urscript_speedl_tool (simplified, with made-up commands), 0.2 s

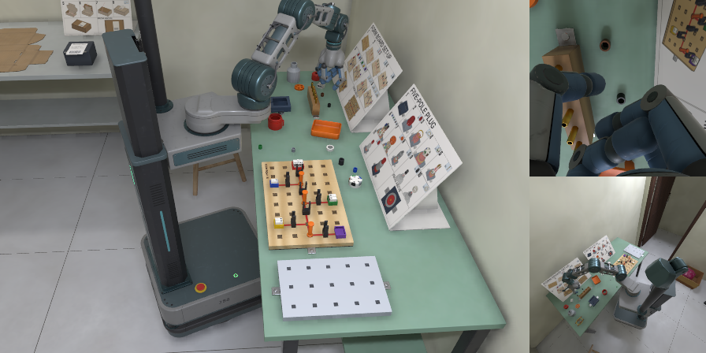R 272 954 1663, -1 100 -1, 70 0 -72, 42, tips 0 -30 158, -15 0 129, 0 31 158, 23 0 97. Base. Camera 1042, 0 66 75, 100 -1 0

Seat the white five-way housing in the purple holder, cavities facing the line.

speedl(in_tool([0.168, -0.215, 0.014, 0.02, 0.03, -0.33]), a=5)
rq_move(188)
set_thumb([0.000, 0.000, 0.000])
set_index([0.000, 0.000, 0.000])
set_middle([0.000, 0.000, 0.000])
set_ring([0.000, 0.000, 0.000])
set_base([0.000, 0.000, 0.00])
